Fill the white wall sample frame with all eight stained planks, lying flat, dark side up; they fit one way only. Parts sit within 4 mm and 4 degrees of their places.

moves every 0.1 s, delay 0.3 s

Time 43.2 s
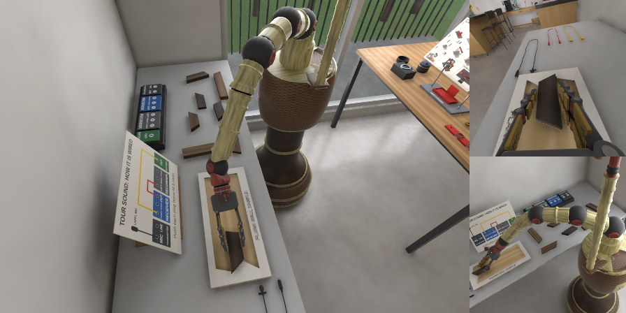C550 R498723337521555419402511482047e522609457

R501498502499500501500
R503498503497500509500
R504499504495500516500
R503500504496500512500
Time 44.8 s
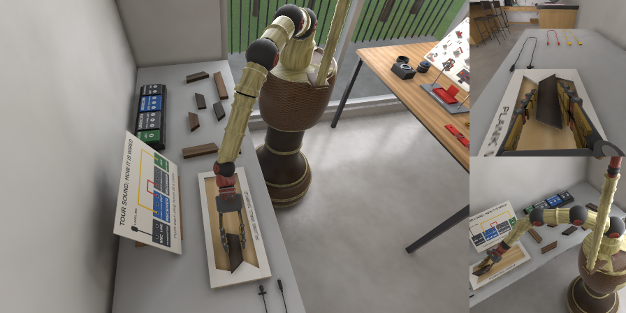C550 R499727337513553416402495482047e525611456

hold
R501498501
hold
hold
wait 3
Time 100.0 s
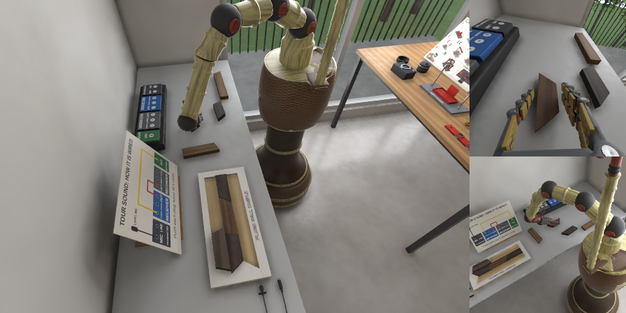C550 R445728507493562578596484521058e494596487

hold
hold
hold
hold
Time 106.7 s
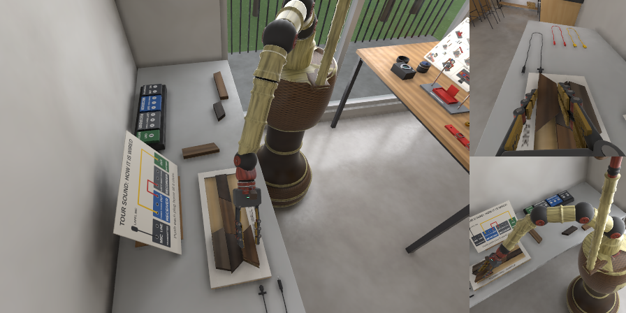C550 R512718338504562421403484482047e537596456

R503503501
R501502502
R499502503
R498501503
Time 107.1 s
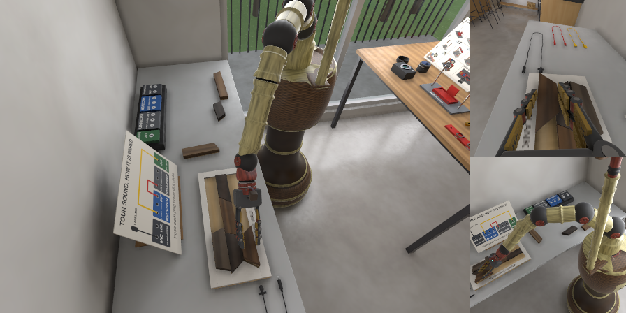C550 R512719337504562421403483482047e537597456

R498501503
R499500502
R500501501
R501500501
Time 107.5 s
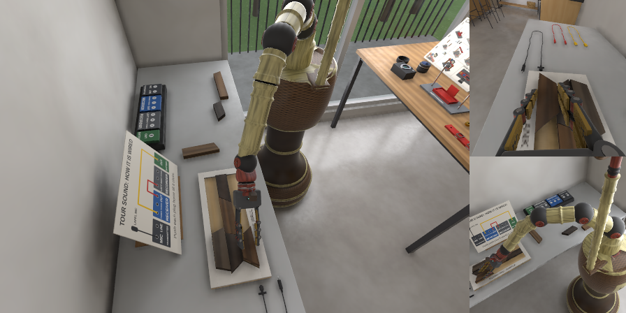C550 R512721338504562421403484482047e537598456

R501500501
R501501501
R502502499
R502502499
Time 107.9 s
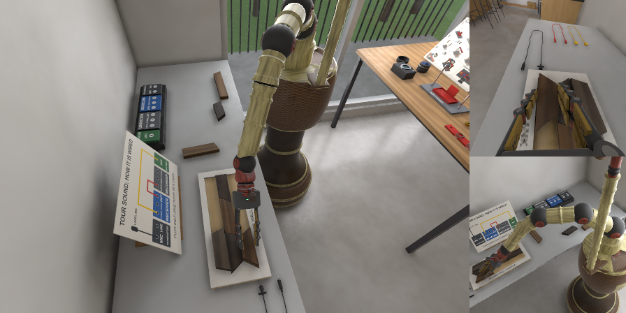C550 R511722338504562421403484482047e536599456

R502501500
R502500501
hold
hold
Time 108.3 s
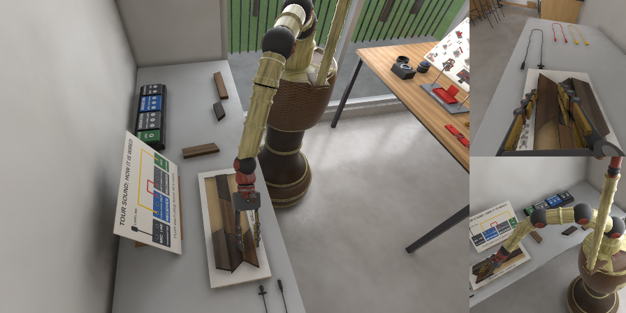C550 R512724337504562422403484482047e537601455

R501500501500500500510
R501500501500500500509
hold
hold
R501499501
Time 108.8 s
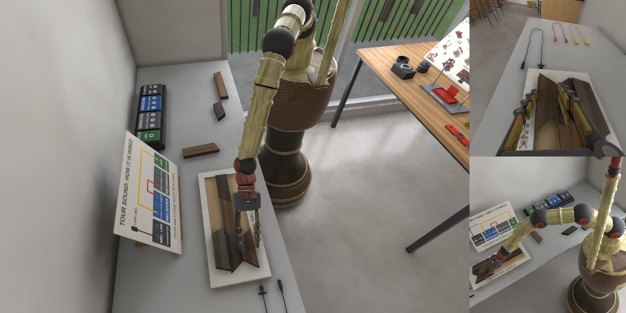C550 R512724337504562421403483482047e537601455

hold
hold
hold
hold
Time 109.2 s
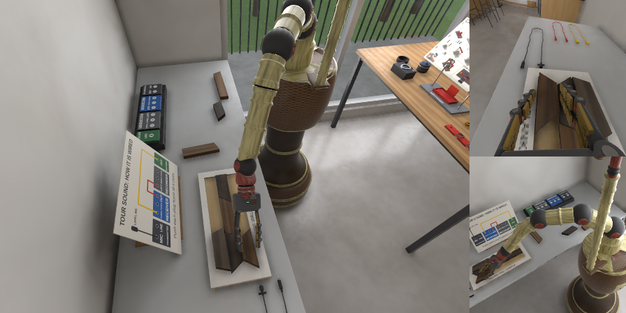C550 R512724337504562422403483482056e537601455

hold
R501497501
hold
R501494503499500500508
R501487507
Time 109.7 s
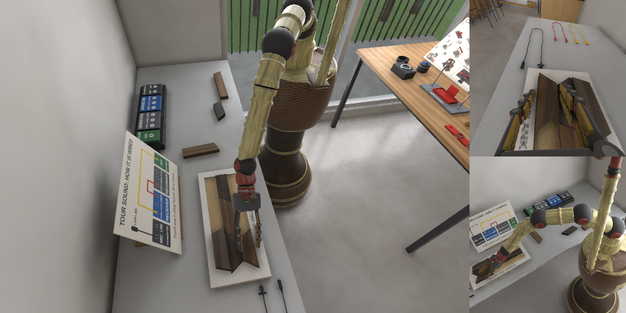C550 R512724337504562422403483482056e537601455

R499481518
R496478535
R493479549500499500500
R491484554
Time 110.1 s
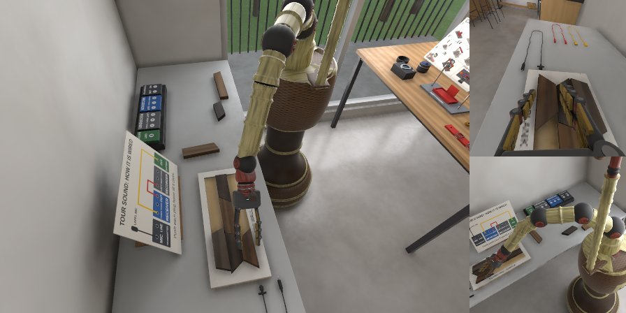C550 R511720340504561421403483482056e536596457

R492490555
R492494555500499500500
R492495555500498500500
R492496556
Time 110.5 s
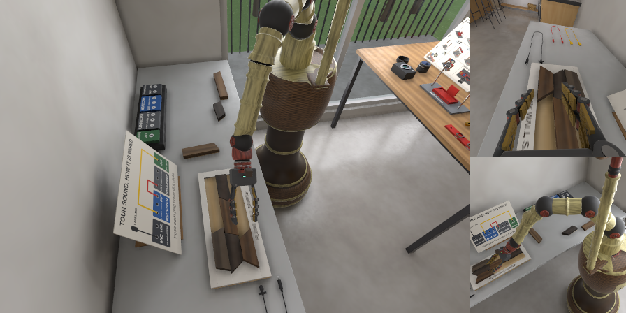C550 R508713360504561421403483482064e534586466

R491496556
R491497556500499499500
R492498556
R492498556500498500500
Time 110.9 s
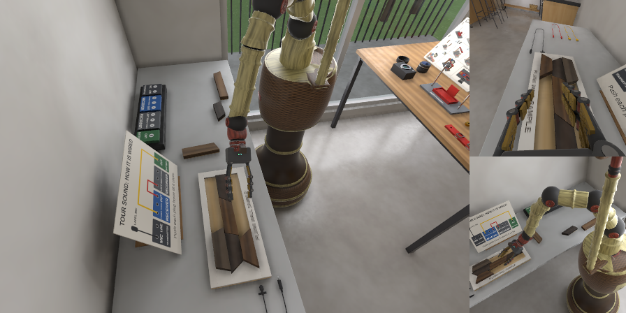C550 R504712383505561421404482481064e529577477

R492498556
R491499556500499499500
R491500556500499499500
R491500555
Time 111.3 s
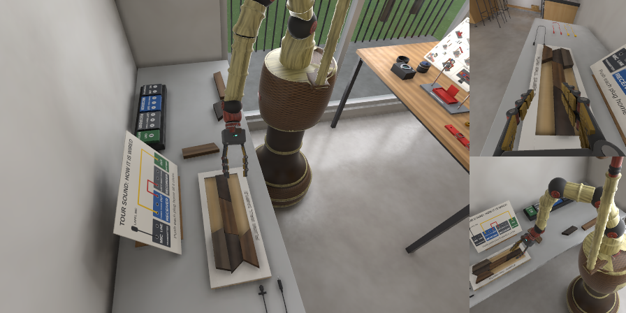C550 R500711408506560420404482479064e523572489

R492499555500499500500
R492499556
R492501557500499499500
R491500556
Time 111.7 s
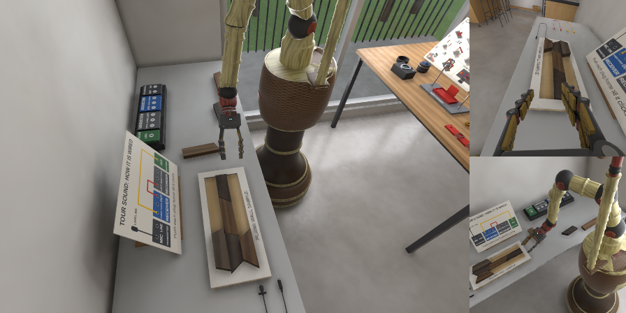C550 R496711432507560420404483479064e516569502

R491501555500498500500
R491501555
R491501556500499500500
R491501556
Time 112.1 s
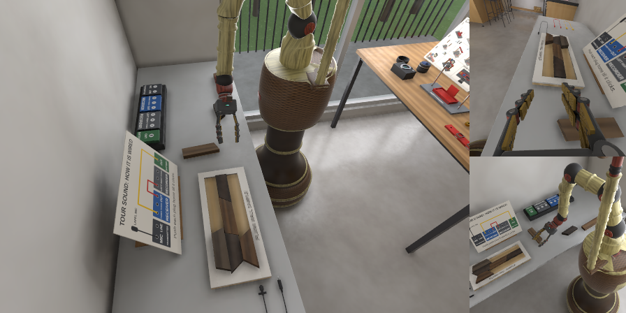C550 R492711456508559420404483478064e508568518

R492502556500499499500
R491502556
R491502556500499500500
R491503556
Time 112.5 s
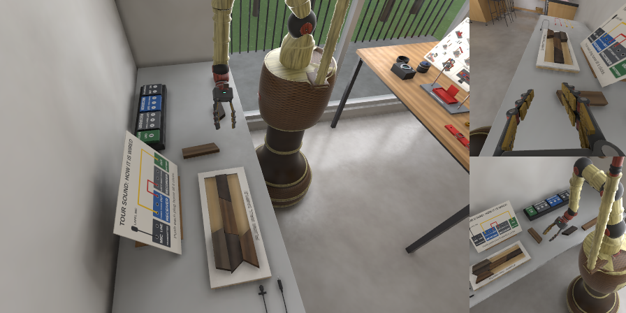C550 R489712480509559420404482477064e502569536

R491504556500498500500
R491504556
R491506555
R491508555
